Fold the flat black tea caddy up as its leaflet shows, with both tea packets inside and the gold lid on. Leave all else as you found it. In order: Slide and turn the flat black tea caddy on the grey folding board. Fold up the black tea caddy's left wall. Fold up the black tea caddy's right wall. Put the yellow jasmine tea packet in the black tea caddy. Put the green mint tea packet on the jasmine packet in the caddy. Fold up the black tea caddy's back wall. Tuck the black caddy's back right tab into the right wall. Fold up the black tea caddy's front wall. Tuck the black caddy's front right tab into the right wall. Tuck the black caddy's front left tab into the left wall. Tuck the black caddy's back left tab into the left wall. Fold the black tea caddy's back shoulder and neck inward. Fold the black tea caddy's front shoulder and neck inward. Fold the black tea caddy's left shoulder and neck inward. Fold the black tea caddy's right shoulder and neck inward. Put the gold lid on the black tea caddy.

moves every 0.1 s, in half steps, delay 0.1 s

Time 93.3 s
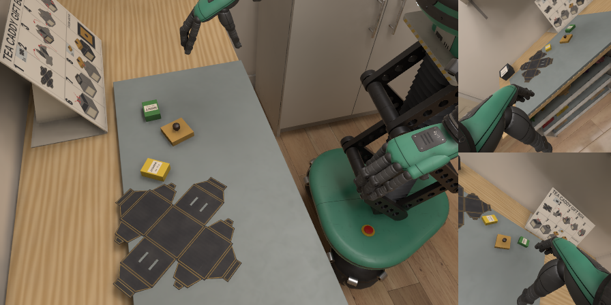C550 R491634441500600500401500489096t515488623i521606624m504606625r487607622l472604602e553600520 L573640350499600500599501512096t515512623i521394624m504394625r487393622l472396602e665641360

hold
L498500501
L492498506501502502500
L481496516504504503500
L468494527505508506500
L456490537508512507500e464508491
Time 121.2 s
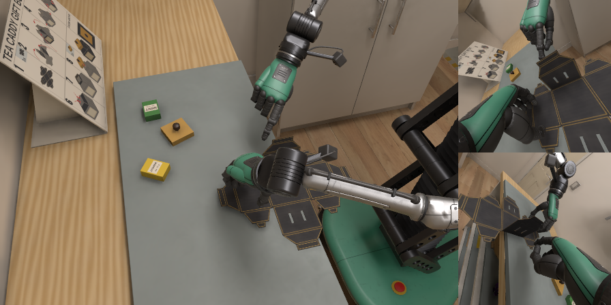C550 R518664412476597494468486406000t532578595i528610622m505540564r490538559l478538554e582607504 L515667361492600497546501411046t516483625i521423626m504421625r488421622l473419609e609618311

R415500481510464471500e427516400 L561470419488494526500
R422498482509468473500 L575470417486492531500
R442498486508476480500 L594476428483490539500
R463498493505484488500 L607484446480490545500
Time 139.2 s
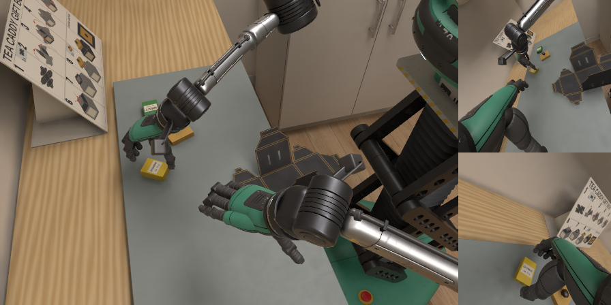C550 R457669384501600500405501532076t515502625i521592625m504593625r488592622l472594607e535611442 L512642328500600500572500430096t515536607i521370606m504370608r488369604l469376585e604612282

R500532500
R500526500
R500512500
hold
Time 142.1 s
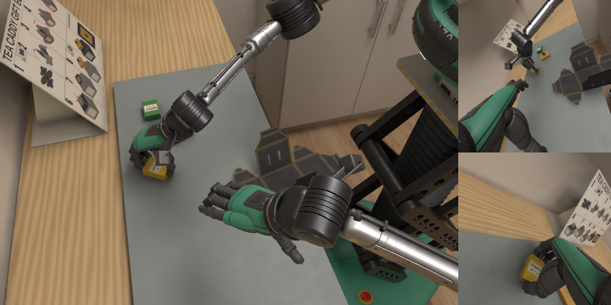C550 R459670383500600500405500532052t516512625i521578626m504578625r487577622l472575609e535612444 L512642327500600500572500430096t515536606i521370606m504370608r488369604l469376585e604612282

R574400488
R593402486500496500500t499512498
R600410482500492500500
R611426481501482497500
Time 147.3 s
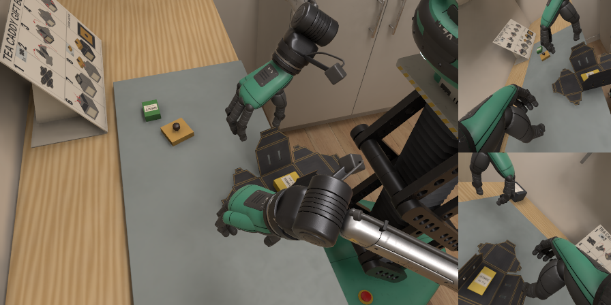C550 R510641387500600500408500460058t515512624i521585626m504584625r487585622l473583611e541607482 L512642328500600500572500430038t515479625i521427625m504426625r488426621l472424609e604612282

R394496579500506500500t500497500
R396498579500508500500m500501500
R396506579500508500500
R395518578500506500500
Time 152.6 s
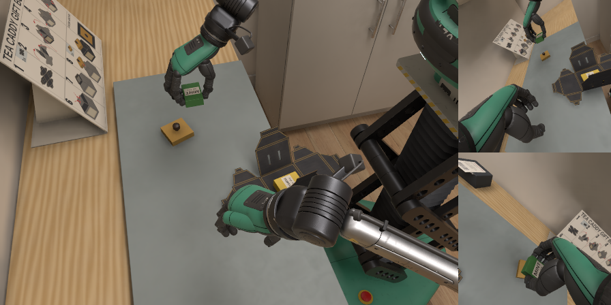C550 R486641404499600500405499470036t516522624i521573625m504573625r487572622l472570609e544601490 L512642328500600500572500430038t515479625i521427625m504426625r488426621l472424609e604612282

R608496421501490497500
R608504421501490497500
R607506423499490498500
R607506423500490500500e482526440
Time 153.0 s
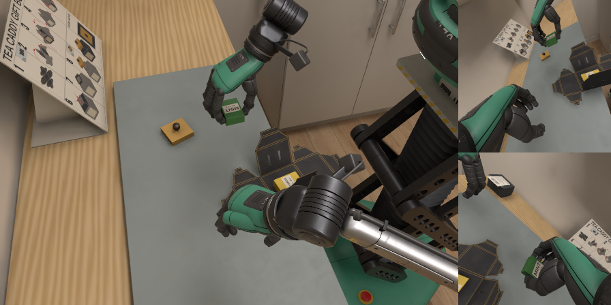C550 R508641388500600500407500464036t516522624i521573625m504573625r487572622l472570609e541607482 L512642328500600500572500430038t515479625i521427625m504426625r488426621l472424609e604612282

R604506425500490500500t498509498m500497499r501498499e481526434
R592504433500492500500e485524432
R577506443499492498500
R556502459
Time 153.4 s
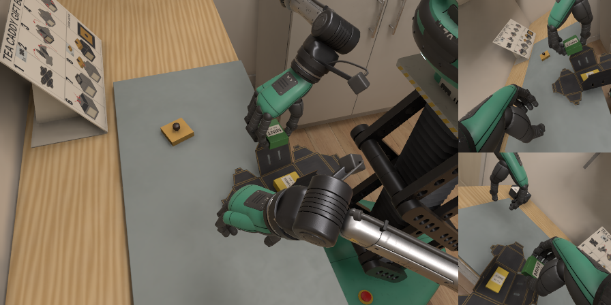C550 R527642375500600500409500458036t514522624i521573625m504572625r488572621l472570609e538612469 L512642327500600500572500430038t515479625i521427625m504426625r488426621l472424609e604612282

R538502473501496497500
R520500486t500510498r500499500
R510500493500498500500
hold
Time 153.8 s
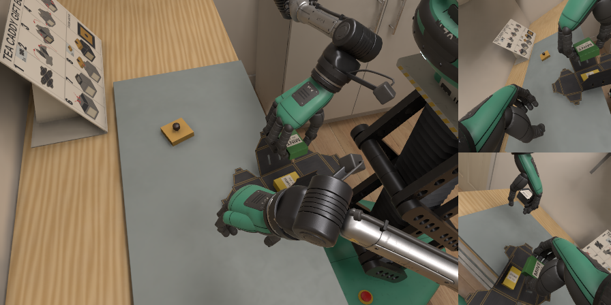C550 R532642371500600500410500457036t514522624i521573625m504572625r488572621l472570609e538614464 L512642328500600500572500430038t515479625i521427625m504426625r488426621l472424609e604612282

hold
hold
R500536500
R501570497
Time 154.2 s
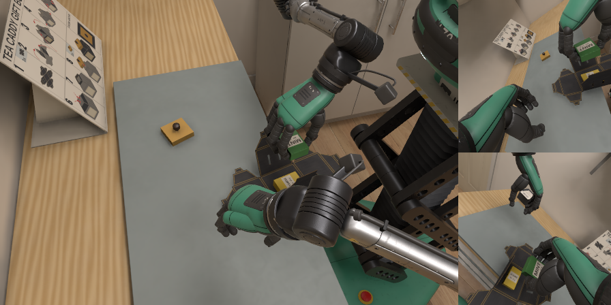C550 R532645371500600500410500456036t514522624i521573625m504573625r488572622l472570609e539615464 L512642328500600500572500430038t515479625i521427625m504426625r488426621l472424609e604611282

R502590499
R500584500e517520512
R500576500e513516509
R500564500t501510498e514514506
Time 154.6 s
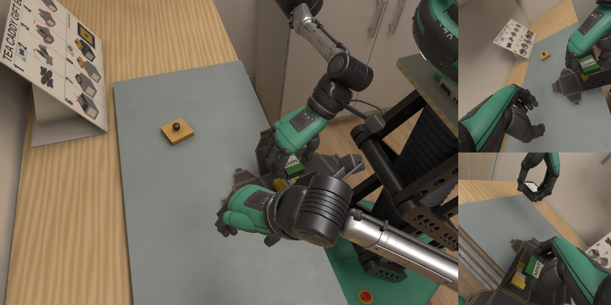C550 R532662370500600500410500456036t514522624i521573625m504573625r488572622l472570609e542619466 L512642328500600500572500430038t515479625i521427625m504426625r488426621l472424609e604612282

R502548499e513512505
R501532502t501507499i500496499e508508503
R503516501t500502500i500499500m500499500r500499500
Rt499499500i500501500m500501500r500501500l500501500
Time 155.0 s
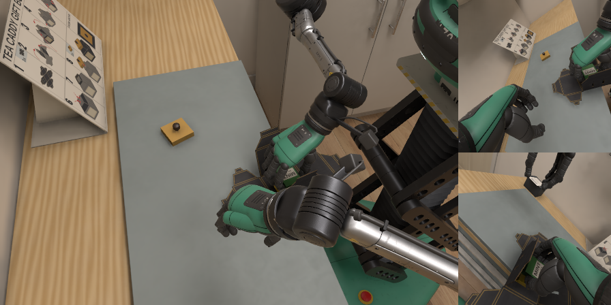C550 R533670371500600500410500456037t515521624i521573625m504573625r488572622l472570609e544621467 L512642328500600500572500430038t515479625i521427625m504426625r488426621l472424609e604612282

R500498500t499499500m500502500r500502500l500502500
Rt499499500i500502500m500502500r500503500l500503500
R500500500t500498500i500503500m500503500r500503500l500503500
Rt500494500i500506500m500506500r500507500l500507500
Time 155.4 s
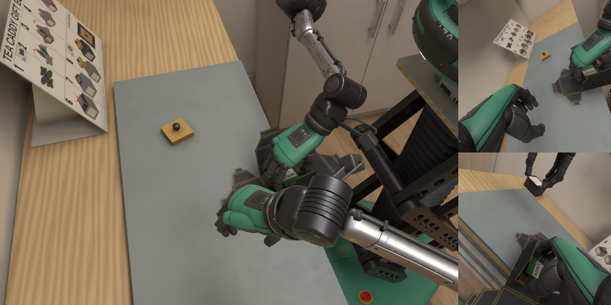C550 R533670371500600500410500456041t514520624i521575625m504575625r488575622l472573609e544621467 L512642328500600500572500430038t515479625i521427625m504426625r488426621l472424609e604612282

Rt500493500m500506500r500507500l500510500
Ri500504500l500509500
Rt501497500
hold
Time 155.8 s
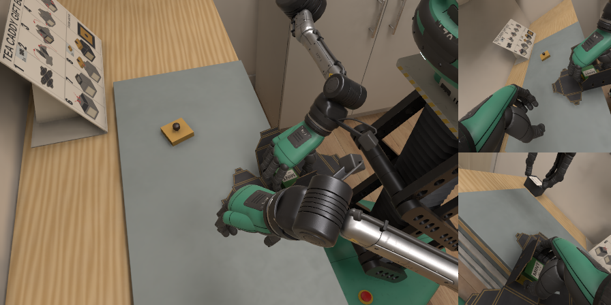C550 R533670370500600500410500456053t515513624i521581625m504581625r488582622l472584609e544621467 L512642328500600500572500430038t515479625i521427625m504426625r488426621l472424609e604612282

hold
R500494500
R500464500
R500430500
R500412500
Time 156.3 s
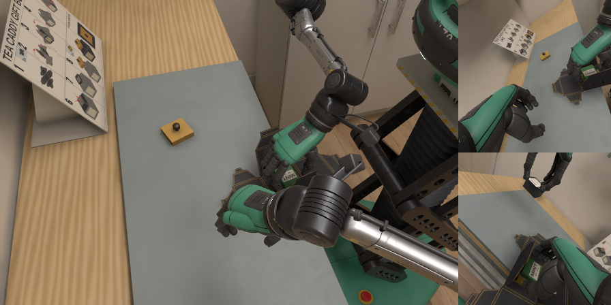C550 R532663370500600500410500456054t515513624i521581625m504581625r488582622l472584609e543620467 L512642328500600500572500430038t515479625i521427625m504426625r488426621l472424609e604612282

R500414500e477474489
R498424501
R500436500
R500452500
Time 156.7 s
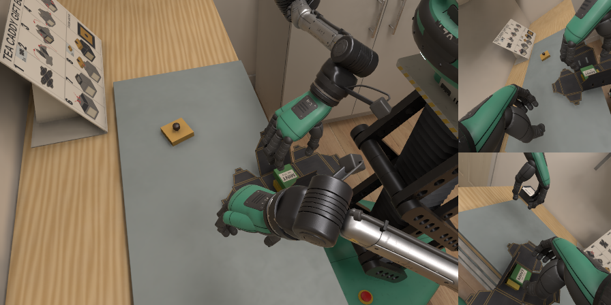C550 R532647370500600500410500456054t515513624i521581625m504581625r488582622l472584609e539615464 L512642328500600500572500430038t515479625i521427625m504426625r488426621l472424609e604612282

R500468500
R500484500
R500492500
R500496500
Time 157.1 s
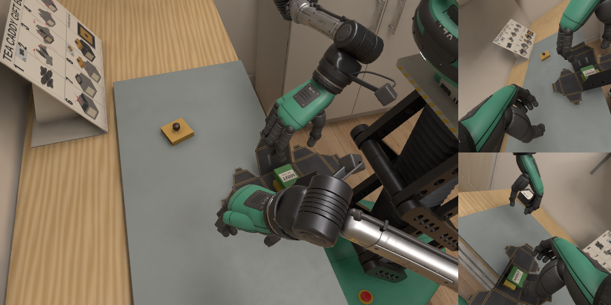C550 R532643370500600500410500456054t515513624i521581625m504581625r488582622l472584609e538614463 L512642328500600500572500430038t515479625i521427625m504426625r488426621l472424609e604612282

hold
hold
B499500500
B491500500
B476500500
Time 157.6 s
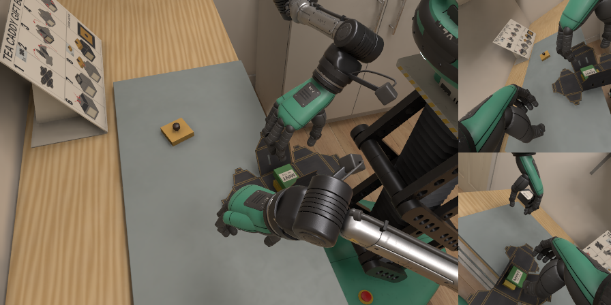C550 R533643371501600500410501456054t515513624i521581625m504581625r488582622l472584609e539614464 L512643328501600500572499430038t515479625i521427625m504426625r488426621l472424609e605612282

B460501500
B450501500
B447501500
B452500500
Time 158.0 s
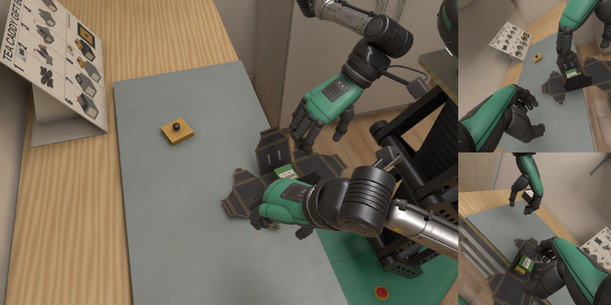C550 R552642375500600500410500456054t515513624i521581625m504581625r488582622l472584609e557614468 L531642332500600500572500430038t515479625i521427625m504426625r488426621l472424609e623612286

B464500499
B480500500
hold
hold
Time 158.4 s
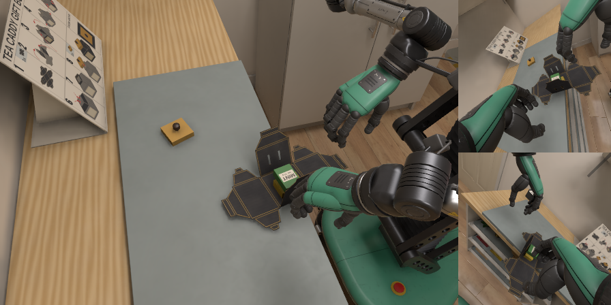C550 R562642378500600500410500456054t515513624i521581625m504581625r488582622l472584609e567614470 L541642335500600500572500430038t515479625i521427625m504426625r488426621l472424609e633612288

hold
hold
hold
hold
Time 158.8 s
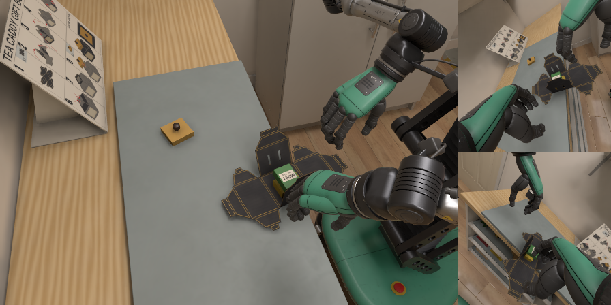C550 R561642377500600500410500456054t515513624i521581625m504581625r488582622l472584609e567614470 L540642334500600500572500430038t515479625i521427625m504426625r488426621l472424609e633612288

hold
hold
hold
hold
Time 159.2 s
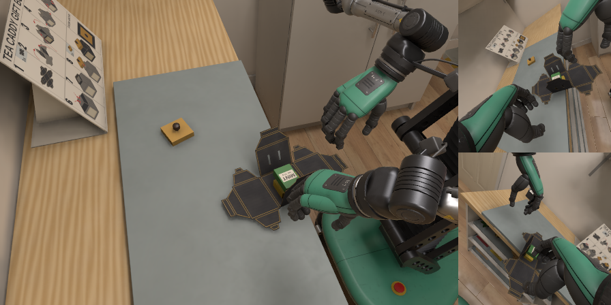C550 R561643377500600500410500456054t515513624i521581625m504581625r488582622l472584609e567614470 L540642334500600500572500430038t515479625i521427625m504426625r488426621l472424609e633612288

R478506537487498515500t500505500i500496500m500496500r500496500l500496500
R455516573473494531500t500506500i500495500m500495500r500495500l500495500 L499498507502504499500t500496500i500503500m500503500r500502500l500502500
R453526592468496540500i500495500r500495500l500495500 L487498546509518500500t500496499i500502500m500501500r500504500l500504500
R470532584466498541500t500504500i500495500m500495500r500495500l500496500 L477498589517536503500t501491498i500504499m500502499
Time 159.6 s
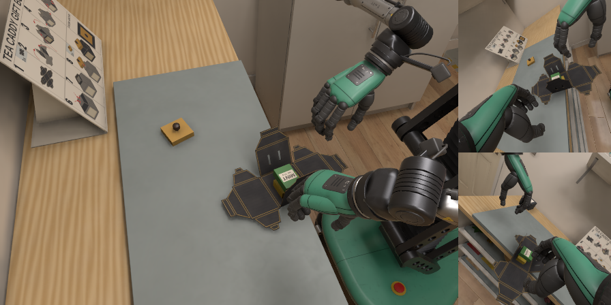C550 R553645388483598486413479456044t515518624i521577625m504577625r488577622l472579609e574612491 L539642337501600502568501427034t515477625i521429625m504428625r488428621l472426609e631613290

R498544563466504539500t500503500i500498500m500499500 L472500598519540502500t500499500i500501500m499500500
R520554546467508538500t499500500i500499500m500499500r500498500 L476500583518536500500t500496500i500503500m500501500
R535554527471510532500t500502500i500499500e560522533 L483500557514526502500t500493499i500505500m500502500
R538548519476510527500t500507499i500496500m500497500 L490500538510516502500t500501500i501500500m501500500
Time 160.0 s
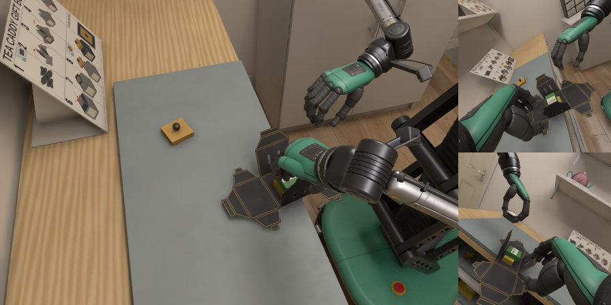C550 R555654398459585467421448467040t515519624i521574625m504575625r488574622l472576609e590613507 L534642355502599514548512413026t515471624i521432625m504429625r488430621l472428609e619617299

R528536513481508520500t500501500i500499500m500499500 L494500521505508502500t500505500i500499500m500502500
R522526509486506513500t500506500i500497500m500498500 L496500511
R511514504492502506500t500497500i500502500m500501500 L499500503500502500500
R505506502t500497500
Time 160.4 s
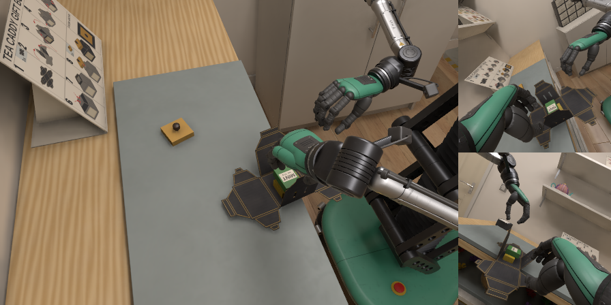C550 R559660399448576460426437476033t515524624i521571625m504573625r488574622l472576609e595617507 L534642358502599516544514411030t515476624i521431625m504431625r488430621l472428609e617617301

R500502500498500501500i500502500m500501500
hold
hold
hold
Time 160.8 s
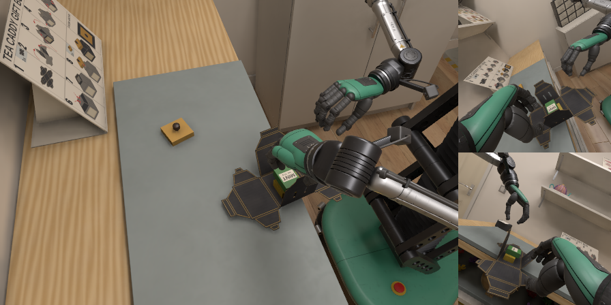C550 R559660399448575460426437477038t515520624i521573625m504574625r488574622l472576609e595617507 L534642358502599516544514411030t515476624i521431625m504431625r488430621l472428609e617617301

L497532504r500502500l500502500
L495564509t500496500i500502500m500501500r500505500l500506500
L495584512t500499500r500502500l500502500
L494578510t500494500i500504500m500507500r500505500l500505500
